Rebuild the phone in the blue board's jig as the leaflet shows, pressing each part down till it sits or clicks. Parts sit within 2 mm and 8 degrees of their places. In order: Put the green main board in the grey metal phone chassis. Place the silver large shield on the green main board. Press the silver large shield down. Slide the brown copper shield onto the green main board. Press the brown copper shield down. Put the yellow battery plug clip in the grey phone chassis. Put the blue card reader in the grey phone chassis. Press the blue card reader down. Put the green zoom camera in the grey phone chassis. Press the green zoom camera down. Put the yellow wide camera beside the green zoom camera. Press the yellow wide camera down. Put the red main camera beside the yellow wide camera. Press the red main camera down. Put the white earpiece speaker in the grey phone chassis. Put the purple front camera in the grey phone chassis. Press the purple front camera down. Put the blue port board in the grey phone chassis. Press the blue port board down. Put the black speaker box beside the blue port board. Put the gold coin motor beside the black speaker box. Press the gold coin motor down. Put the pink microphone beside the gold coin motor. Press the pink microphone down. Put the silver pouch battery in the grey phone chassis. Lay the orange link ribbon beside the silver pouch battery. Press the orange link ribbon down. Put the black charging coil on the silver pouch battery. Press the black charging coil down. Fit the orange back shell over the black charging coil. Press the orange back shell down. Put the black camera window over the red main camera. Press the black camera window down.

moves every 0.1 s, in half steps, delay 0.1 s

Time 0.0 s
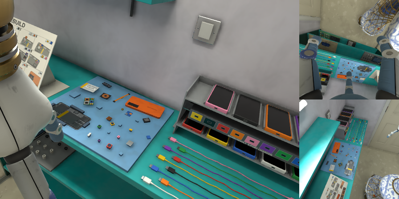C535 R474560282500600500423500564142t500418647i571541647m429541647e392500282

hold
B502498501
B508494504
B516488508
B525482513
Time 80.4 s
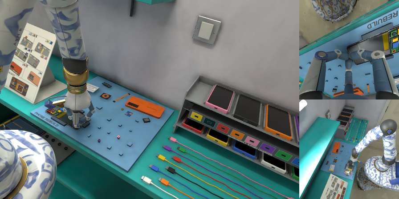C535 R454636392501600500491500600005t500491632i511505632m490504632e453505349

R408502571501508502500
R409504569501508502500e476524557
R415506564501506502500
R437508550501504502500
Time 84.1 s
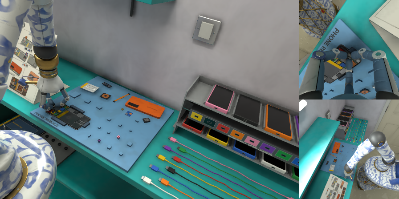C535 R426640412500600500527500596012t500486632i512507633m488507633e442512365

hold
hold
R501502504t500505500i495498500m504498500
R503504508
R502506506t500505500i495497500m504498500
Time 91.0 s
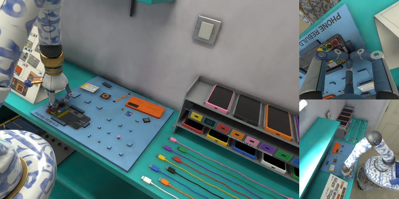C535 R429640417500600500498500600004t500490633i509505632m492505633e447515368

hold
hold
Ri499498499m501499499
Rt500501500i500499500
Rt500499500i501500500m499500500
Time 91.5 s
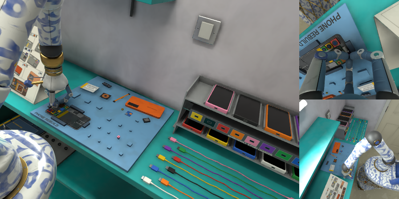C535 R429640417500600500498500600004t500490633i510505632m491505633e447515368

Rt500498500i501501500m499501500
Rt500497500i502502500m498501500
Rm497502500
hold
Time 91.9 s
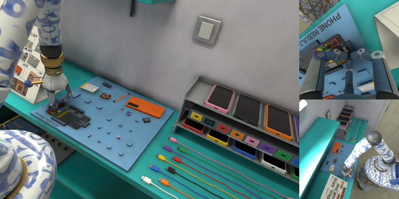C535 R429640417500600500498500600008t500487633i511506632m490506632e447515368

hold
hold
R500496500
R500492500
hold
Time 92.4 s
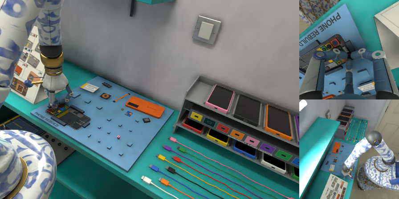C535 R429640417500600500498500600010t500487633i512506633m488507633e447515368

hold
hold
Rt500506500i496498500m504498500
hold
Ri496498500m504498500
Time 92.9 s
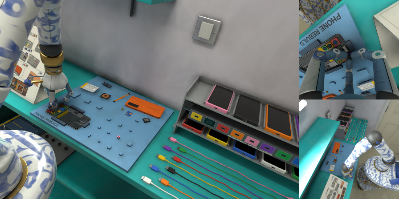C535 R429639417500600500498500600007t500490633i510506633m490506633e447514368

Rt500505500i495498500m504497500
Ri495498500m504497500
R500504500t500501499i498498499m503498499
R499506498t500504497i496497497m504497497
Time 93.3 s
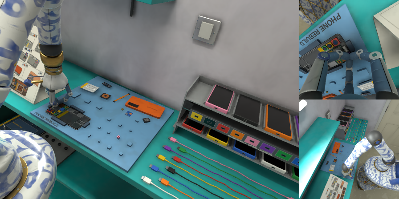C535 R429640417500600500498500600000t500493634i507505634m493504634e447515368

R499508498m504497497
R500506500
R500506500
R500500500
R500492500
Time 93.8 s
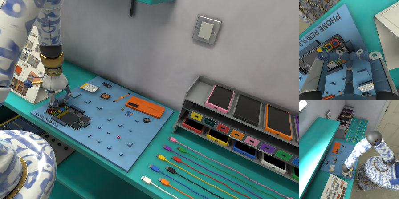C535 R429640418500600500498500600000t500494633i507504633m493504633e446515368

R499488498
R499490498i496497497
R500496500
hold
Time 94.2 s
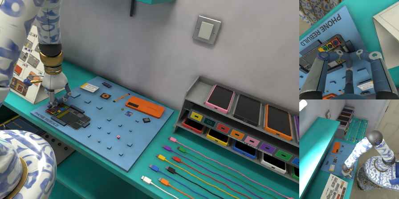C535 R429639417500600500498500600000t500494633i507504633m493504634e446514367

hold
R514496500t500498503i500500502m500500502
R531490499t500472516i523513515m477513515
R560488496t500443517i549528516m451528516
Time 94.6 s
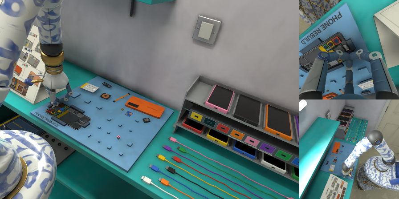C535 R432638417500600500498500600008t500488639i510506638m490506638e448514366

R582488493t500435509i561534508m440535508
R600492491t500443499i545526499m455526499
R604494493t500464493
R604492493t500488497
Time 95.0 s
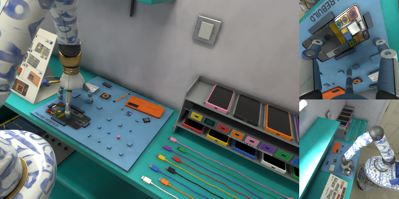C535 R451636416500600500498500600142t500419647i568540647m432540647e457513361

R603494491500500500500t500499500
R603494491
R603496491e549514477
R601498492
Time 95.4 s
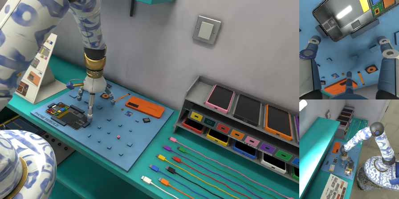C535 R473634414499600500498500600142t500417647i570541647m430541647e466515356

R593502495
R570504496
R544504497
R521502498
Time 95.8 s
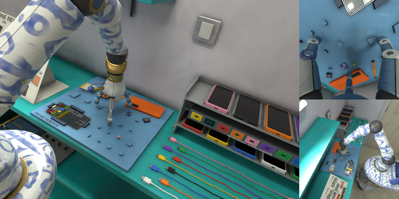C535 R488635413500600500498500600142t500418647i570541647m430541647e473518353

hold
hold
hold
Rt500492496i507504497
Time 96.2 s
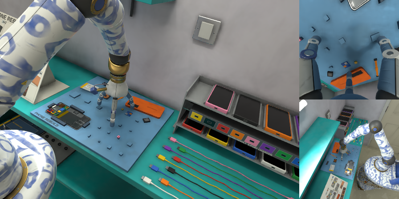C535 R489635413500600500498500600142t500418647i570541647m430541647e474519353

Rt500479488i518510489
Rt500475483i522512485
Ri518510486
hold
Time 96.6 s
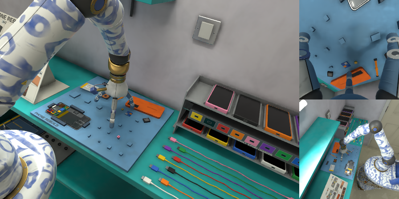C535 R489635413500600500498500600142t500394632i591552634m430541647e473519353

hold
hold
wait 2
R500510500
R500520500500498500500
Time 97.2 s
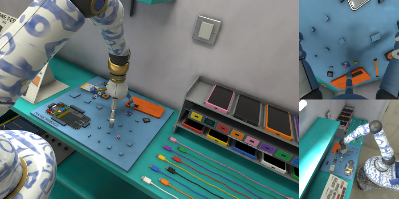C535 R489635413500600500498500600142t500391629i595555630m430541647e474519354

R501520502
R500512500
R498506497
R497502492
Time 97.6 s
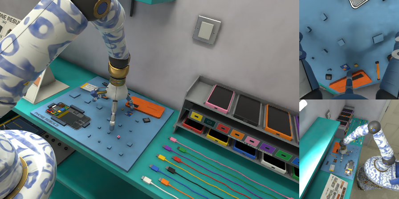C535 R489639413500600500497500600142t500391629i595555630m430541647e475520355

R494500487
R491498482
R492498484
R495498489
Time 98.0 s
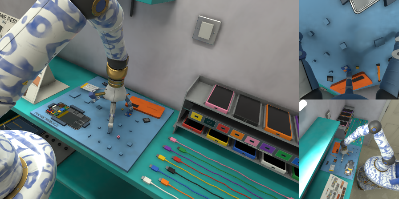C535 R487639410500600500497500600142t500391629i595555630m429541646e473519353

R499498496
R501492502
R502482503
R500476500
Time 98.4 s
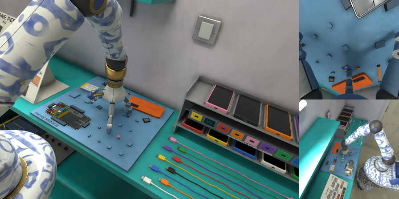C535 R487638409500600500497500600142t500391629i595555630m429541646e473518353

R500482500
hold
hold
hold
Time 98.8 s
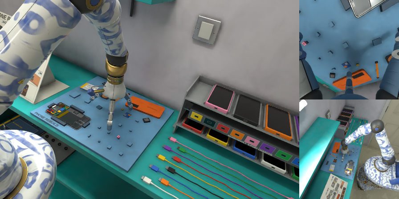C535 R487635409500600500497500600142t500391629i595555630m429541646e472517352

R502496499t500519513i475486516m503498500
R504492502t500535518i469482517m507495500
R509490503t500536515i470483513m510494500
R513492506i481489505m510494500
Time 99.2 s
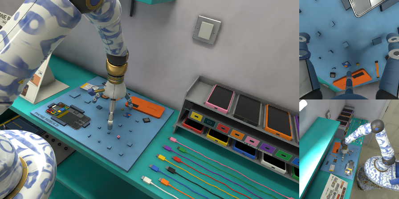C535 R487634410500600500497500600142t500415643i572541644m434538647e472516351

R516496506t500509501i487493501m510495500
R516498506t500504500i489494500m510494500
R516500506i490494500m510494500
R516500506t500503500i490494500m510494500
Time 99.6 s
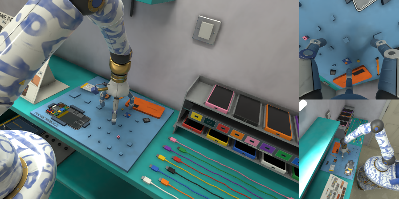C535 R491633411500600500497500600112t500431647i554532646m447531647e474518351

R516502506502498499500t500505500i489494500m510494500
R516502506t500509500i489494500m510494500
R516504506t500511500i490494498m510494497
R516504506t500512500i490494494m510494493
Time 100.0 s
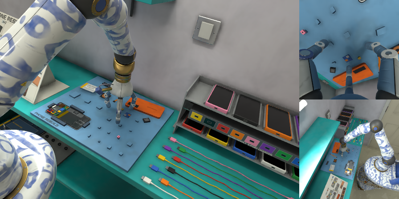C535 R494634412500600500497500600089t500439647i542525646m458524647e475519352

R516504506t500511500i490494490m510494489
R516504506500498500500t500510500i489494488m510495489
R516506506t500510498i496498494m504498494
R516508506t500511493i496498496m503498496
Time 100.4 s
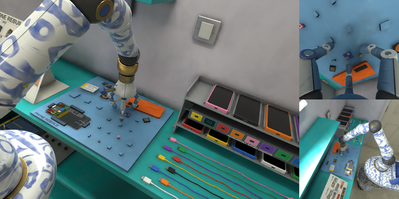C535 R498635413500600500496500600060t500452647i529517635m472516635e477521353

R514508507t500512489
R514510507t500512490i500500499m500500499
R515512504t500512496i490494494m510495495
R515514504t500497503i500499500m501500500
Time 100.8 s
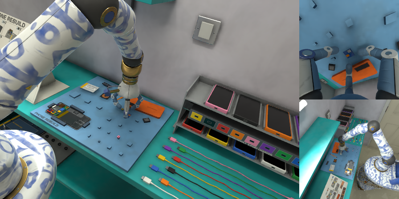C535 R501637415500600500496500600047t500467636i527516633m473515633e479524354

R511514505t500498499i501500500
R505512504t500502496i498499499m502499499
R504506502t500503496i502501501m497501501
Rt500502497
